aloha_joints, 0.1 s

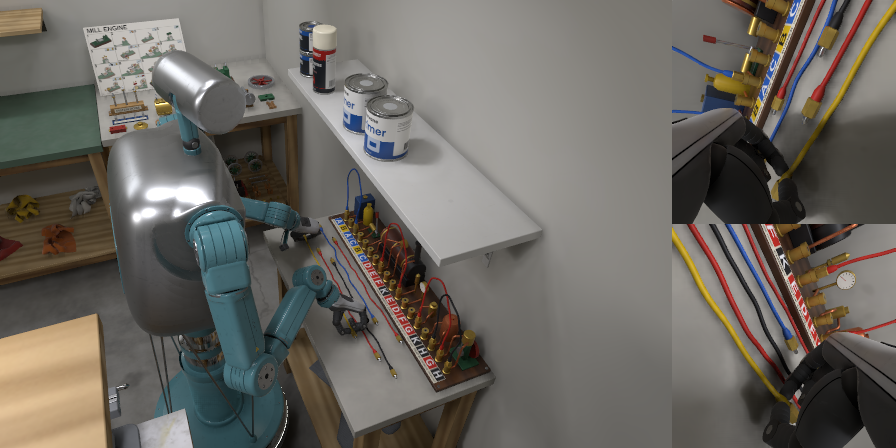R joints 3 25 -36 121 156 91 -145, 375 -245 5, -3 -42 -91, 100 -8 0, 0, tips 18 36 106, 19 56 108, 7 43 69. L joints 14 21 -50 116 155 95 -143, 388 171 6, 1 43 -90, -100 3 0, 0, tips 18 -36 106, 19 -56 107, 7 -44 71. Torso joints 317. Base. Camera -34 -1001 1131, 32 69 -65, 92 -39 3
[0.236, 0.360, -0.868, 2.022, 2.713, 1.656, -2.488, 0.00, 0.018, -0.036, 0.106, 0.019, -0.056, 0.107, 0.007, -0.044, 0.071, 0.059, 0.436, -0.625, 2.116, 2.720, 1.584, -2.537, 0.00, 0.018, 0.036, 0.106, 0.019, 0.056, 0.108, 0.007, 0.043, 0.069, 0.317, 0.000, 0.000, 0.000]

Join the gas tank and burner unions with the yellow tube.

[0.241, 0.365, -0.868, 2.075, 2.700, 1.690, -2.502, 0.00, 0.018, -0.037, 0.105, 0.019, -0.053, 0.106, 0.007, -0.044, 0.069, 0.059, 0.444, -0.620, 2.170, 2.715, 1.613, -2.548, 0.00, 0.018, 0.039, 0.105, 0.019, 0.052, 0.106, 0.007, 0.043, 0.066, 0.317, 0.000, 0.000, 0.000]
